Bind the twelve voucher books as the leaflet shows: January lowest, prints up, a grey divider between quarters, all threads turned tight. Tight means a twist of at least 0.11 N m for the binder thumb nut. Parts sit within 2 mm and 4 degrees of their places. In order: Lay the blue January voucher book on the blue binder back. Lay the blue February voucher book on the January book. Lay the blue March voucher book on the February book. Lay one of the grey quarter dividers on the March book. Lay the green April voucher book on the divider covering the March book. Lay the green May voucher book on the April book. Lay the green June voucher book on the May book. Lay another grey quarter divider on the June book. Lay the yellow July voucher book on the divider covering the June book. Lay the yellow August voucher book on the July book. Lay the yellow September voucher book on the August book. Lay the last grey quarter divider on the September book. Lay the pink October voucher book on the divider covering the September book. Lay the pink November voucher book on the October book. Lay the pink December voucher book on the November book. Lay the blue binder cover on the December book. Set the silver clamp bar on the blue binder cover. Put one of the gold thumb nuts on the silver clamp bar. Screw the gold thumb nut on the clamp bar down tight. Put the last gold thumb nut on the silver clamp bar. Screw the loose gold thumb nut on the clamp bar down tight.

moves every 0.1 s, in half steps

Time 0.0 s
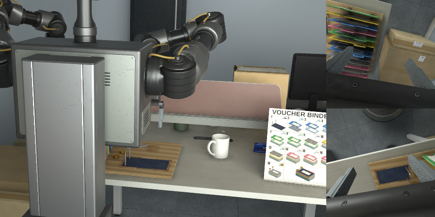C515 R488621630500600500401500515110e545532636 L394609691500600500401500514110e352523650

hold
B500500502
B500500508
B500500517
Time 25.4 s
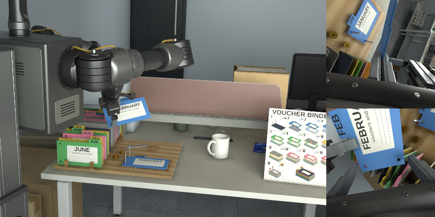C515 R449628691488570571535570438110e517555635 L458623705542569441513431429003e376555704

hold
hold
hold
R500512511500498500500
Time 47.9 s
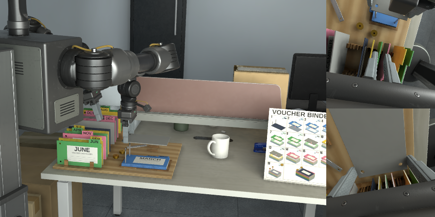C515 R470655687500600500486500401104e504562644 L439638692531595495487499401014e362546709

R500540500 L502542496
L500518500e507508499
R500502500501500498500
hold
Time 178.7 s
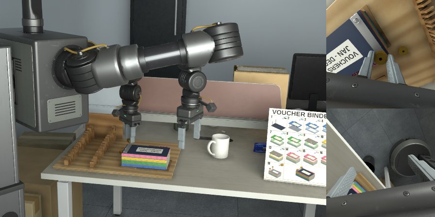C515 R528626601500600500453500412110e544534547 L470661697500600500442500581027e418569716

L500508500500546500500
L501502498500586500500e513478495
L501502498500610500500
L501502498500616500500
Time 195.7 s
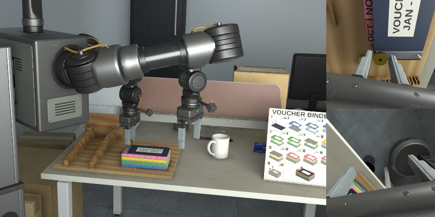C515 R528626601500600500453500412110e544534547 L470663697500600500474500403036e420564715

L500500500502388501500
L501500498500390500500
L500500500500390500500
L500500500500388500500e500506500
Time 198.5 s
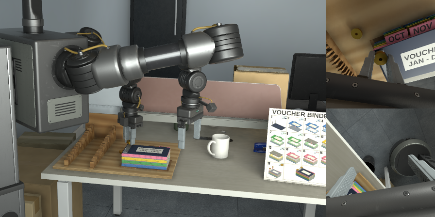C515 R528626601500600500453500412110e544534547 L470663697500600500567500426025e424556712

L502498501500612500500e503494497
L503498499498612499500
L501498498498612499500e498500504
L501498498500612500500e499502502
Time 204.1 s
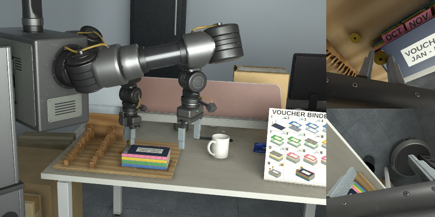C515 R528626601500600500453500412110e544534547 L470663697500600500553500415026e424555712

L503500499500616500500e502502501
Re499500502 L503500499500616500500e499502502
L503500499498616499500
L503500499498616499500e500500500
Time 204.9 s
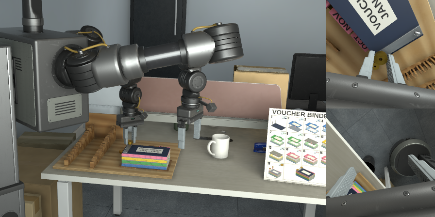C515 R528626601500600500453500412110e544534547 L470663697500600500412500453026e424555711

L501500498498594499500
L501500498500570500500
L501500498500540500500
hold
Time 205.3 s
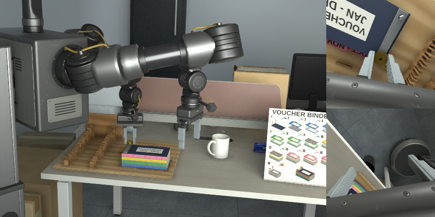C515 R528626601500600500453500412110e544534547 L470663697500600500400500494026e425553710

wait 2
L501500498500500500510
L501500498500494500500
L501500498500464500500
L501500498498434499500
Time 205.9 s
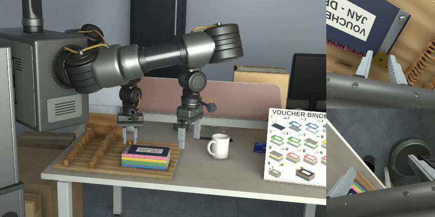C515 R528626601500600500453500412110e544534547 L470663697500600500401500486036e425554710

L499500502500416500500
L499500502500418500483
L500500500500446500500
L500500500500486500500
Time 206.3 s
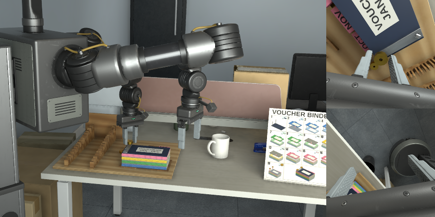C515 R528626601500600500453500412110e544534547 L470663697500600500421500439034e423557712

L498500499500542500500
L500500500500582500500
L500500500500588500500
L500500500500570500500
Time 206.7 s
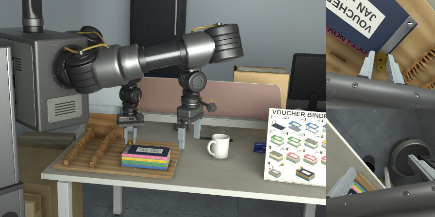C515 R528626601500600500453500412110e544534547 L470663697500600500403500476025e424555711

L500500500500540500490
hold
hold
hold
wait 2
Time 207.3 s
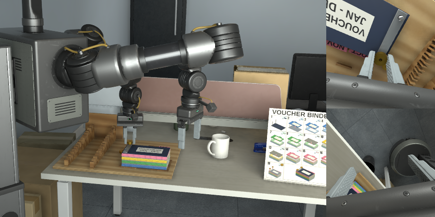C515 R528626601500600500453500412110e544534547 L470663697500600500400500494025e425553710

L500500500500520500500
L500500500500540500500
L502500501500552500500
L502500501500552500500
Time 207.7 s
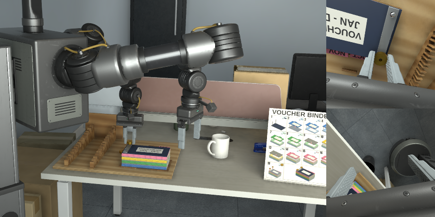C515 R528626601500600500453500412110e544534547 L470663697499600500401500516025e426552710

L502500501500552500500
L502500501500548500500
L502500501500532500500
hold
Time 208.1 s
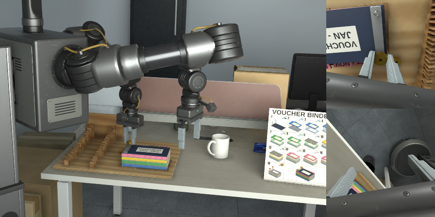C515 R528626601500600500453500412110e544534547 L470663697500600500410500544025e427550708

hold
hold
L502500501500500500517
hold
hold
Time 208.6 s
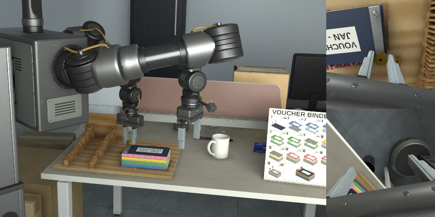C515 R528626601500600500453500412110e544534547 L470663697500600500411500546035e427550708

hold
hold
hold
L498486499
L497466501500496500500
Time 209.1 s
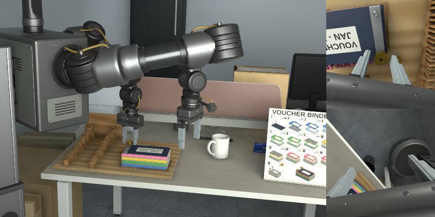C515 R528626601500600500453500412110e544534547 L470662697499600500411500546042e427549708

L494458508500472500500
L488470519500436500500
L482486527500408500500
L478496532500396500500
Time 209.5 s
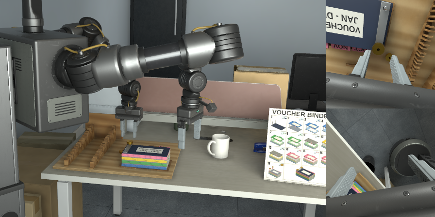C515 R528626600500600500453500412110e544534547 L468656700500600500400500510042e422547712

L478500532500392500500e459536537
L480500533500394500500e460536533
L478502532500394500500e462530530
L479502530500394500500e467522523
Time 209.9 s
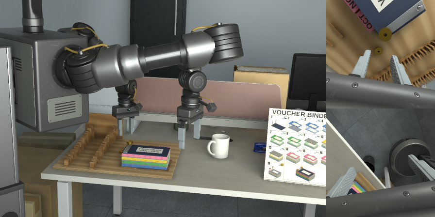C515 R528626601500600500453500412110e544534547 L464656707500600499421500439042e414553719

L480518528500402500500
L486540524500416500500
L489558517500438500500
L494562510500466500500
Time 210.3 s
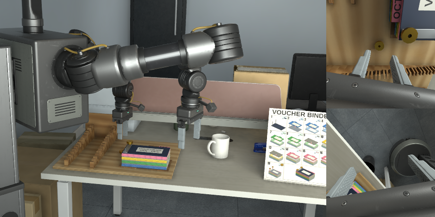C515 R528626601500600500453500412110e544535547 L461661711500600499465499406042e410561722

L497546503500488500500
hold
L500504500
hold
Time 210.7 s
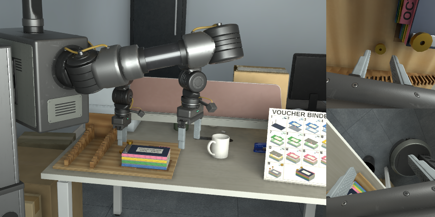C515 R528626601500600500453500412110e544534547 L461669712500600499474499403042e410566721

hold
L500514500
L501530498502500501500
L501542498
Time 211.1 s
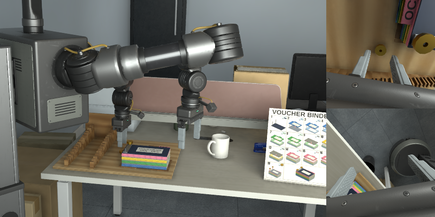C515 R528626601500600500453500412110e544535547 L460672712500600500474499403042e411568721

L503544499
L500540500
L500526500
L500512500
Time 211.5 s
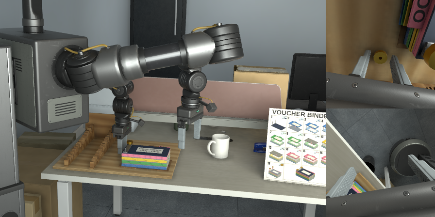C515 R528626601500600500453500412110e544535547 L461680712499600500474500403042e412573719

L500504500
hold
hold
hold
L500498500500500500477
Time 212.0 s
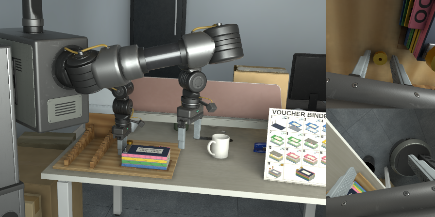C515 R528626601500600500453500412110e544535547 L461680712500600500474500403042e412574719

hold
hold
L500500500
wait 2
L500488500500500500490
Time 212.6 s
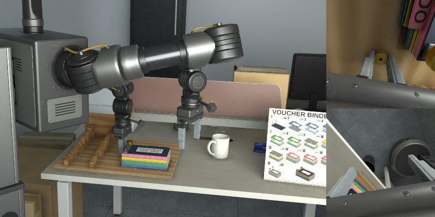C515 R528626601500600500453500412110e544535547 L461680712500600500474500403025e412574719

L500468500
L500438500500498500500
L501408498500494500500
L501398492500474500500
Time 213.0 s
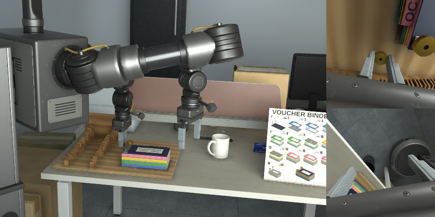C515 R528626601500600500453500412110e544535547 L461669712500600500476500403025e410566721

L503412482500442500500
L507440473499414502500
L510472470499402502500e507500494
L510492470499398502500e512514492
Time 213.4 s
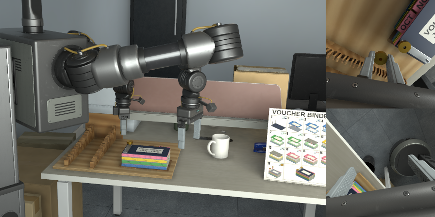C515 R528626601500600500453500412110e544534547 L462655707500600500527500404025e410561722

L509498467500396500500e515504491
L508500466500396500500e517500490
L509496469500396500500e517498490
L509498467500396500500e515502489
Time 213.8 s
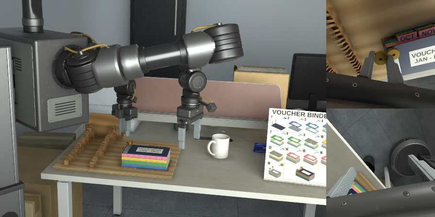C515 R528626601500600500453500412110e544534547 L464655701500600500584500446025e413561720

L509498467500396500500e518496488
L509498469500396500500e515496489
L509496469499394502500e521496487
L509498469499394502500e519498486
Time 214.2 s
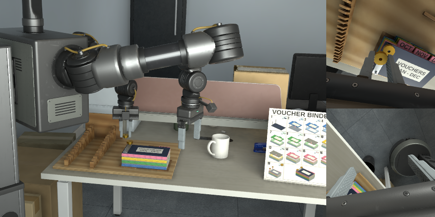C515 R528626601500600500453500412110e544535547 L466655694500600499599500516025e416561718

L509496467500394500500e514502488
L509496467500396500500e519494486
L509498469500396500500e519500486
L510498470500396500500e521498485
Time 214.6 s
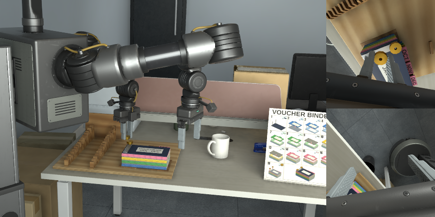C515 R528626601500600500453500412110e544534547 L468654688500600499563501578025e420560715

L509498467500394500500e520500484
L509498469499396502500e520492482
L509496469500396500500e522496483
L507504473500410500500e514508486
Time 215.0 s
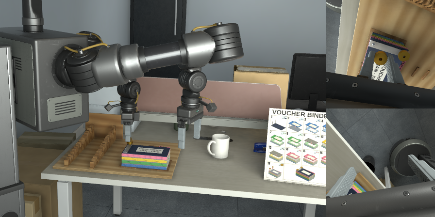C515 R528626601500600500453500412110e544534547 L470654681500600500494500600025e424560712

L506514481500438500500e511522489
L504518491500464500500
hold
hold
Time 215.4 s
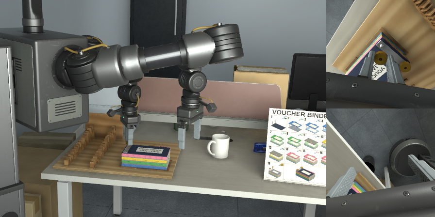C515 R528626601500600500453500412110e544534547 L471657679500600500464500593025e425563710

hold
L498500499500500500500
L496502498
L489508495
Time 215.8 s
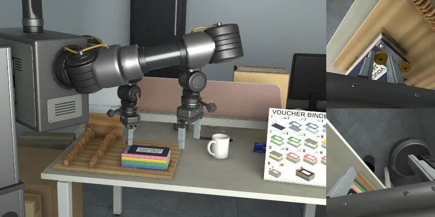C515 R528626601500600500453500412110e544534547 L470657678500600500464500593025e425564710

L482514492
L482520492
L489520495
L494518498
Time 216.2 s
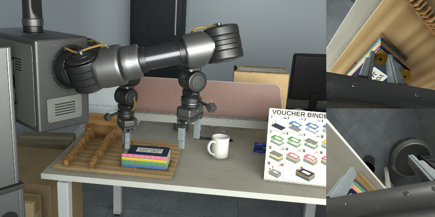C515 R528626601500600500453500412110e544534547 L467661677500600500464500593025e424566711

L498514499500508500500
L500508500500544500500
L500504500500586500500
L500504500500610500500e512472492
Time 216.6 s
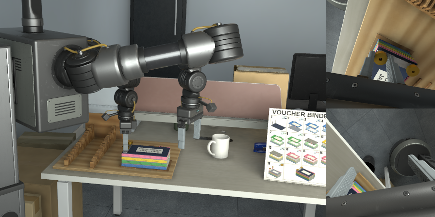C515 R528626601500600500453500412110e544534547 L467662677500600500502500600025e424566711

L500504500500616500500
L500504500500618500500
L500504500500618500500
L500504500500618500500e514472488
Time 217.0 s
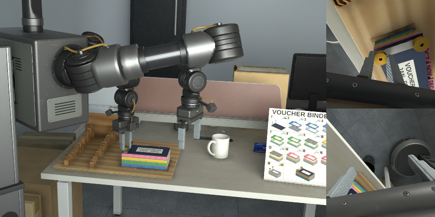C515 R528626601500600500453500412110e544534547 L467662677500600500574500568025e426561709

L500504500500616500500
L500504500500618500500
L500504500500620500500e512476488
Re499490502 L500504500500618500500
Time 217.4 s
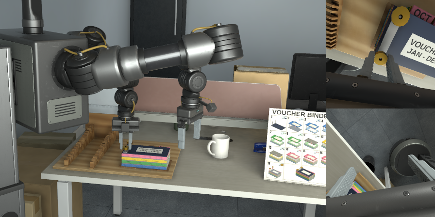C515 R528626601500600500453500412110e544535547 L467662677500600500600500493025e429555707

L500504500500616500500e508484490
L498504499500616500500
L498504499498616499500e500500500
L498504499500618500500e499502502
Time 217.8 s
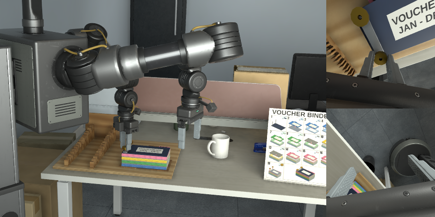C515 R528626601500600500453500412110e544534547 L467662677500600500563500423025e430552705

L498504499500618500500e499508502
L498504499500616500500
L498504499499616502500e498506504
L498504499499616502500
